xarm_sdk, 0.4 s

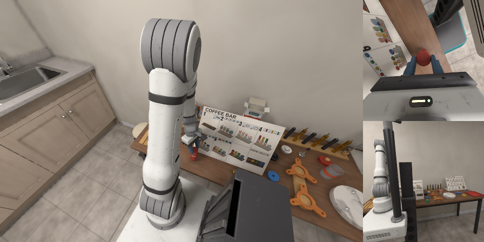R 46 -301 120, -23 10 -97, 37 93 0, 38. Base. Head -66 47. Camera -44 76 757, 28 -62 -73, -91 -41 0
arm.set_servo_cartesian([46.2, -300.6, 119.6, 179.8, -14.5, 158.4])
arm.set_gripper_position(293)
base.move(0.0, 0.0, 0.0)
head.move(-65.8, 47.0)

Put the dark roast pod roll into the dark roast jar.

arm.set_servo_cartesian([60.5, -319.4, 203.4, 179.9, -14.4, 162.4])
arm.set_gripper_position(217)
base.move(-0.2, 0.0, 0.0)
head.move(-65.7, 47.0)
